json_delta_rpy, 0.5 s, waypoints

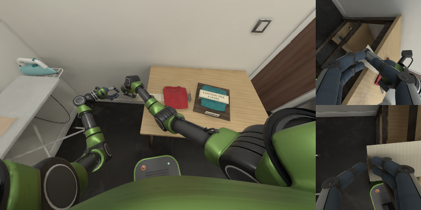R 675 129 20, 18 -9 -98, -17 -98 5, 13, tips 0 -15 145, 12 14 146, -12 14 147. L 654 226 103, 43 -64 -64, 36 -53 77, 12, tips 0 15 145, 12 -14 147, -12 -14 147. Base. Camera 102 -8 766, 51 -8 -85, -15 -99 0

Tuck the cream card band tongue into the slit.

{"right": {"position": {"x": 0.0, "y": 0.0, "z": -0.2}, "grip": 0.00, "thumb": {"thumb_x": 0.0, "thumb_y": 9.9, "thumb_z": 0.0}, "index": {"index_x": 0.0, "index_y": -7.6, "index_z": 0.0}, "middle": {"middle_x": 0.0, "middle_y": -10.5, "middle_z": 0.1}}, "left": {"position": {"x": 0.0, "y": -0.1, "z": -0.1}, "thumb": {"thumb_x": 0.0, "thumb_y": 0.0, "thumb_z": 0.6}, "index": {"index_x": 0.0, "index_y": -0.2, "index_z": 0.1}, "middle": {"middle_x": 0.0, "middle_y": 0.0, "middle_z": 0.1}}}
